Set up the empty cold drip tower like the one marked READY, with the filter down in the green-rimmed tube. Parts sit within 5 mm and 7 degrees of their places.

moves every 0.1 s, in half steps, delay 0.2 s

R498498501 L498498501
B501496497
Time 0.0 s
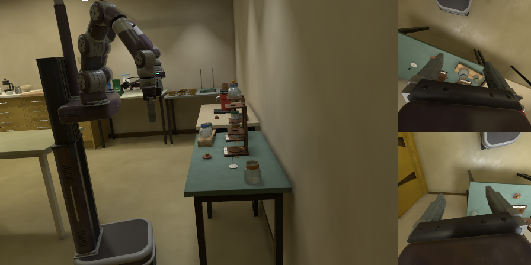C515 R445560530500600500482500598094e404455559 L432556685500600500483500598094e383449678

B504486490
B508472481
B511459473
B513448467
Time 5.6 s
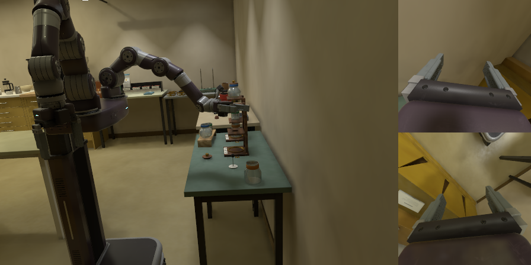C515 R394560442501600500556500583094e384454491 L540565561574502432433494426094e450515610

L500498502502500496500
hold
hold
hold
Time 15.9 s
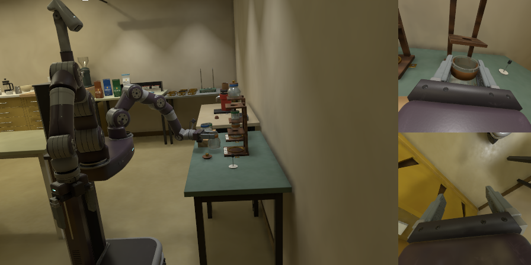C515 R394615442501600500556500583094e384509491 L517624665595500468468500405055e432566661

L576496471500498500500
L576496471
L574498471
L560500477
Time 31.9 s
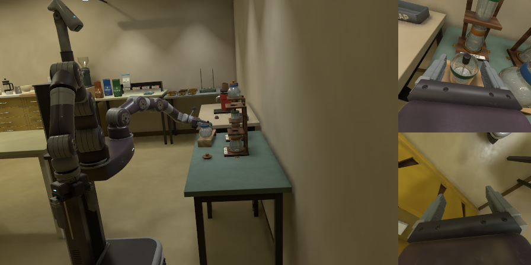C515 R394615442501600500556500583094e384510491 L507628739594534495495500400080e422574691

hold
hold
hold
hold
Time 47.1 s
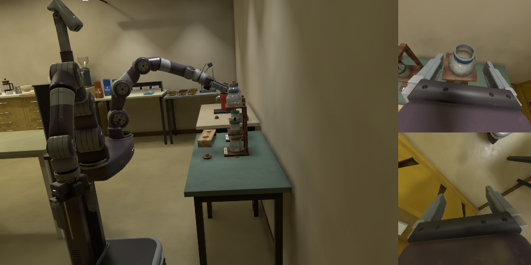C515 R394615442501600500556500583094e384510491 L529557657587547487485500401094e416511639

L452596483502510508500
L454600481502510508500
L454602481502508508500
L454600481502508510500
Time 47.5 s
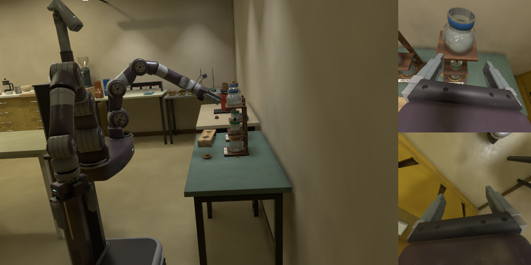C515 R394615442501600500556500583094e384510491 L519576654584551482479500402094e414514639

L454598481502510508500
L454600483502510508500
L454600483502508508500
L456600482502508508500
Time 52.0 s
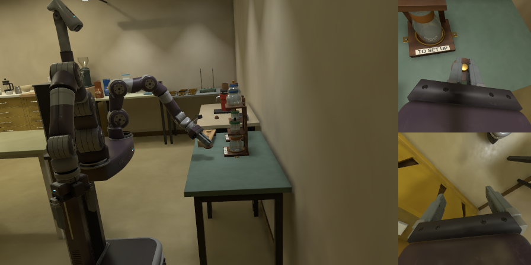C515 R394615442501600500556500583094e384510491 L503623639569564467456500410016e423530642

L532390500500508500500
L534390500
L534392502498498498500
L534392502498494498500
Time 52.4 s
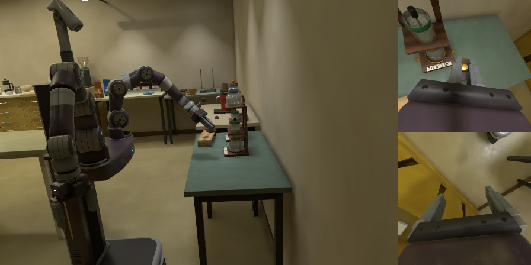C515 R394615442501600500556500583094e384510491 L510600639566565462450500413016e420519640

L536392502500492498500
L538392502500488500500
L538394504498482500500
L540394506498478498500
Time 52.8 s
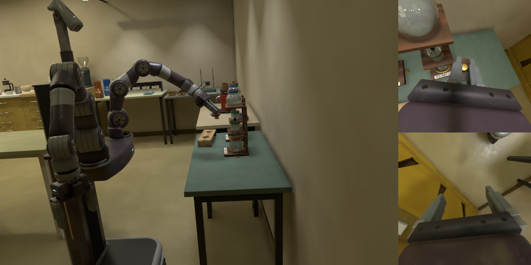C515 R394615442501600500556500583094e384510491 L518577640568565465454501411016e418512638

L538398506498476498500
L536406506500476498500
L528426506500480498500
L518452504498486498500
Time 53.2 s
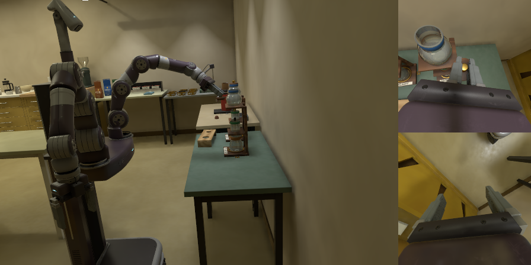C515 R394615442501600500556500583094e384510491 L527553641573565478471500404016e419508635

L508476502
L500492502500498500500
hold
L498498502
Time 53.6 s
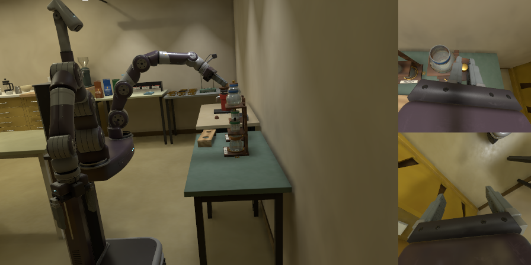C515 R394615442501600500556500583094e384510491 L530547642575564483477500403016e420508634

hold
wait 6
L510498516
L526498532
L540500544
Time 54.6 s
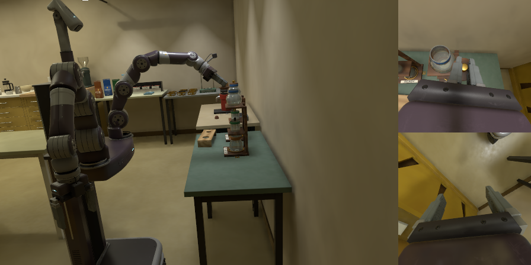C515 R394615442501600500556500583094e384510491 L530546642575564483477500403016e421509635

L545498549
L543498546
L538498540
L524502528
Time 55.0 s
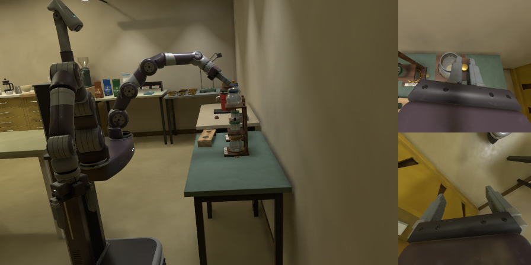C515 R394615442501600500556499583094e384510491 L539546651574565483477500403016e432517641

L512508516
L502512506
L498516502
L498516500
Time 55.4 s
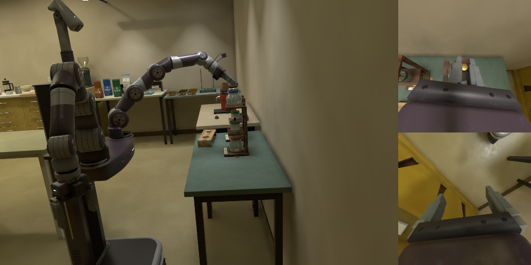C515 R394615442501600500556500583094e384510491 L544548657574564483477500403016e436521644

L498516500
L498510500
hold
hold
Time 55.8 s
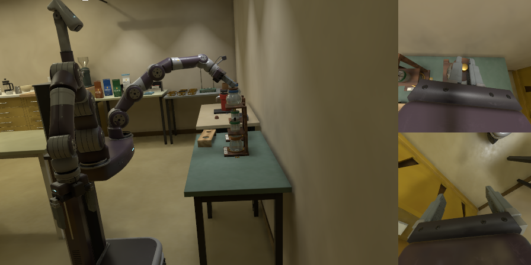C515 R394615442501600500556500583094e384510491 L544552656575564483477500403016e436521643

L498498502500500500516
hold
hold
hold
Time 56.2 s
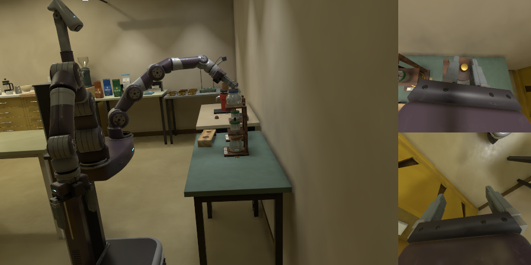C515 R394615442501600500556500583094e384510491 L544552657575564483477500403032e436521643

L488488502500500500510
L476472506
L456458512500500500540
L438456515500500500540
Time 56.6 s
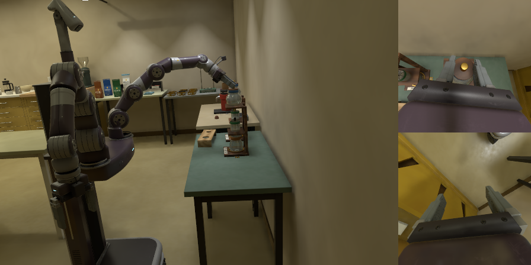C515 R394615442501600500556500583094e384510491 L542549657575564483477500403042e434519643

L424464519500500500522
L416480521
L422492519
L438496515
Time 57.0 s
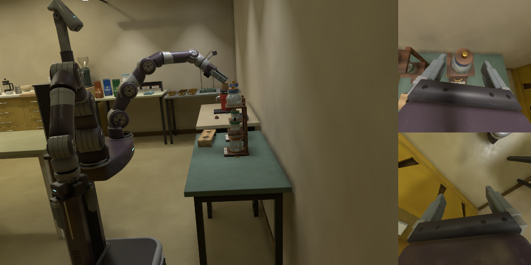C515 R394615442501600500556500583094e384510491 L527542661575564483477500403094e420510642

L462498510
L484500506
L496500502
hold
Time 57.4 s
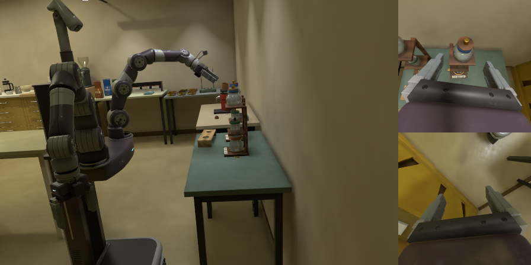C515 R394615442501600500556500583094e384510491 L518542662575564483477500403094e413506641

hold
hold
hold
hold
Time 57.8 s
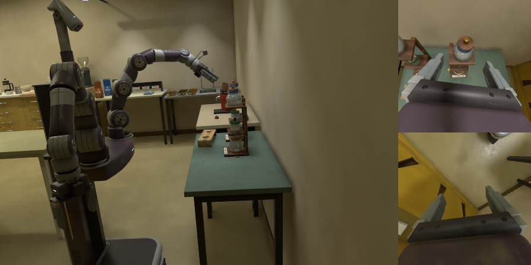C515 R394615442501600500556500583094e384510491 L518542662575564483477500403094e413506641

hold
hold
hold
hold
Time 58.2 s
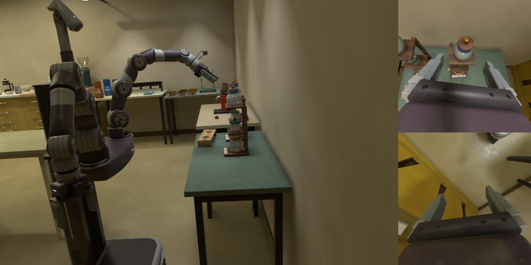C515 R394615442501600500556500583094e384510491 L518542662575564483477500403094e413506641

done
